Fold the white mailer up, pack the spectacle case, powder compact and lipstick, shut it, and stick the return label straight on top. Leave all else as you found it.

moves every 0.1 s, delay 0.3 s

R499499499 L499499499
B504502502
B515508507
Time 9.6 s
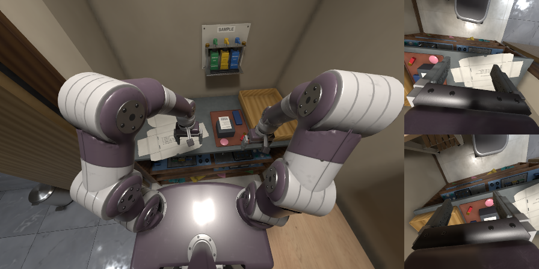C556 R561650326500600499400500497094e551538286 L483644332501600500400501497094e462539285

B530516514
B541523519
B546526522
B544525521
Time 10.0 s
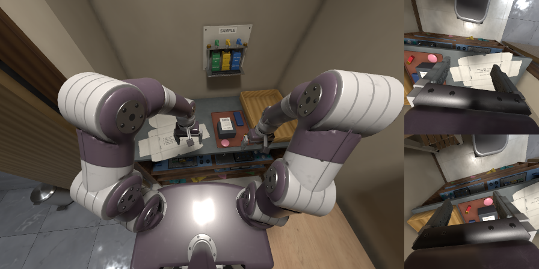C556 R560650327499600500400499497094e549538289 L482643333500600501400500497094e460539288

B537520517
B524513511
hold
hold
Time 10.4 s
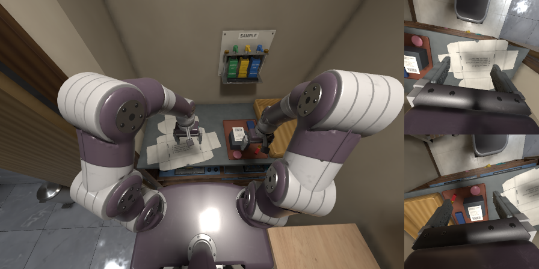C557 R561651325500600498400500497094e553538283 L484645331501600499400501497094e464539282

hold
hold
hold
hold
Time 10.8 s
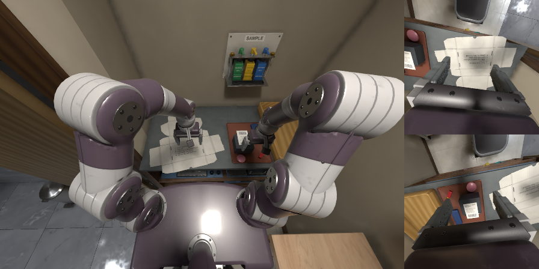C556 R561650326500600499400500497094e550538286 L483644332501600501400501497094e462539285

hold
hold
hold
hold
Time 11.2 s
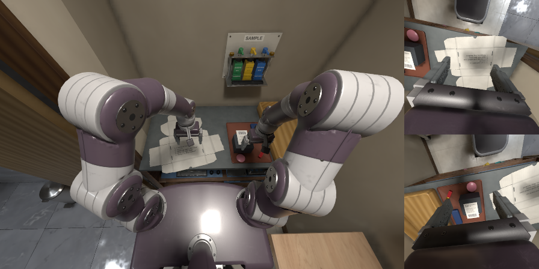C557 R561651326500600499400500497094e551538285 L483644332501600500400501497094e463539284

R487508512500499500460 L489509508500499500460
R473517526500499500460 L477520517500499500460
R463523535500498500460 L469528523500498500460
R459525539501498500460 L466531526500498500460
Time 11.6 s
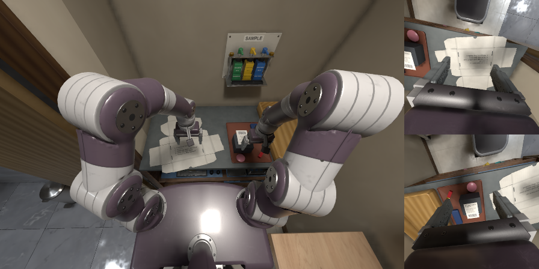C556 R559652328500600499400500497090e550539289 L481645334501600500400501496080e462540288

R457526540501498500460 L464532526500498500460
R457527539501497501480 L463532525501498500500
R457527539501497501500 L463532525501498501500
R458527539501498501500 L463532526501497501500
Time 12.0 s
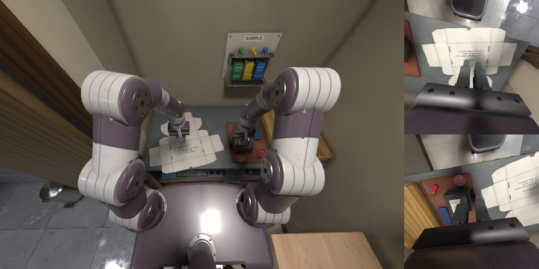C557 R543662343501600499400501494009e544548305 L468659344501600499400501494000e459547300

R457527540502498501500 L463533526
R457527540502497501500 L464533527501498501500
R458527540501497501500 L465534526501498501500
R459527539501498501500 L466535524501498501500
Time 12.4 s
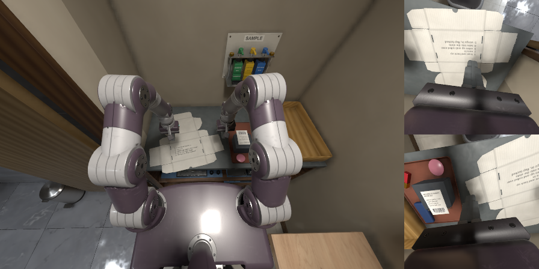C557 R525674360501600499400501491000e533562320 L452673355501600499401501490000e452558314

R462531536502498501500 L471537521501498501500
R467535530 L477538516501498501500
R478539520 L486538509
R489541511 L494536504
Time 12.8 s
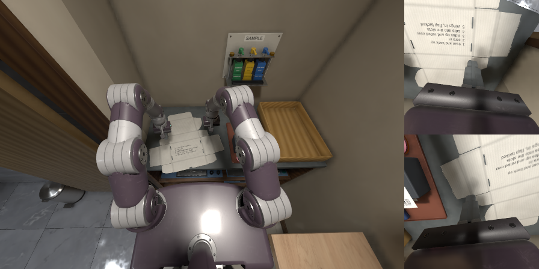C557 R508687377501600499401501487000e523581330 L438688365501600499401501487000e444574325

R496537504 L499532501
R499531500 L501526499
R501518499 L501515499
R501506499
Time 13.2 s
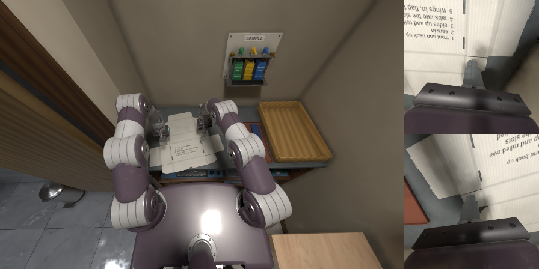C557 R502704383501600499401501487000e519600334 L434704368500600500401500486000e441587330

hold
hold
hold
hold
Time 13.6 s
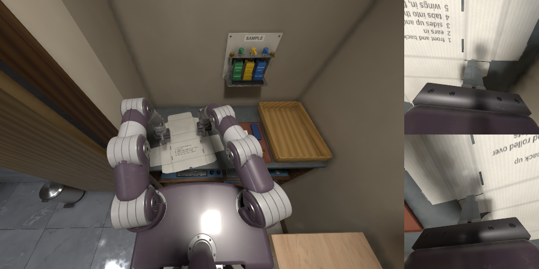C557 R502709383500600500401500487000e519604335 L434708368500600500401500486000e441591331

R501498499 L501498499
hold
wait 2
R501510500 L498511499
R501521501 L496521499
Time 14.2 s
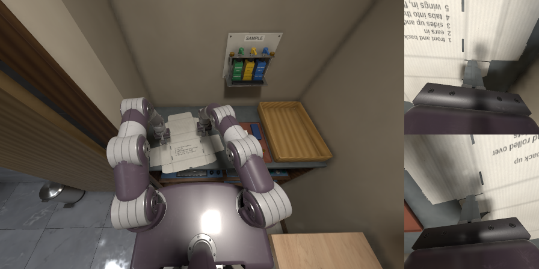C557 R502709383500600500401500487000e519604335 L434708368500600500401500486000e441590331

R501520500 L496519499
R501511500 L499511500
R501506499 L501506499
R501508498 L501504499
